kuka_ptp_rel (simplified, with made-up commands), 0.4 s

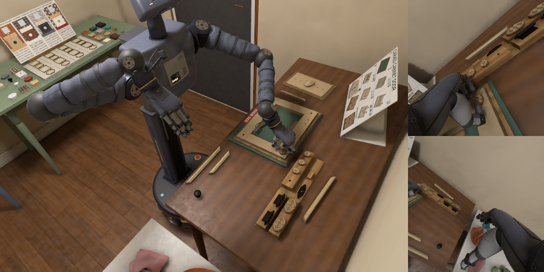R joints -4 110 42 126 102 -81 48, 401 -300 451, 0 0 -100, 100 0 0, 96, tips 15 -12 123, 21 106 124, 4 106 125, -13 107 122, -28 104 102. L joints 63 29 -85 89 30 -65 72, 607 96 40, 1 0 -100, -100 -1 -1, 20, tips 17 -22 106, 17 -71 108, 6 -44 67, -10 -41 60, -22 -41 54. Torso joints 768. Base. Camera 919 -704 1052, -49 49 -72, 78 61 -11

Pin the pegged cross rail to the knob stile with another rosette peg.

R: PTP_REL {A1 -0.01, A2 0.12, A3 0.05, A4 -0.12, A5 0.10, A6 0.00, A7 -0.05}
L: PTP_REL {A1 4.75, A2 -9.33, A3 0.55, A4 -14.11, A5 5.42, A6 2.06, A7 -5.45}
L: GRIP(21.8)
L: SET_middle({middle_x 0.0, middle_y -0.6, middle_z 3.4})
L: SET_ring({ring_x 0.1, ring_y -0.6, ring_z 3.6})
L: SET_little({little_x 0.7, little_y 2.3, little_z 3.2})
